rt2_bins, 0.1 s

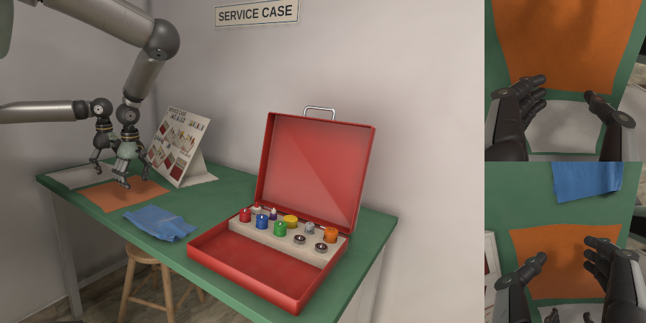R 414 -83 75, 0 -1 -100, -100 1 0, 59, tips 0 -39 145, 23 38 146, 0 38 146, -23 38 147. L 416 100 75, 0 0 -100, -100 3 0, 60, tips 0 39 145, 23 -38 146, 0 -38 147, -23 -38 146. Base. Camera -117 -1007 481, 74 60 -31, 64 -77 2

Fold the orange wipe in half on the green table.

0 128 127 128 128 128 128 134 128 128 128 128 128 128 128 128 128 128 128 128 128 127 128 129 128 128 133 128 128 128 128 128 128 128 128 128 128 128 128 128 127 128
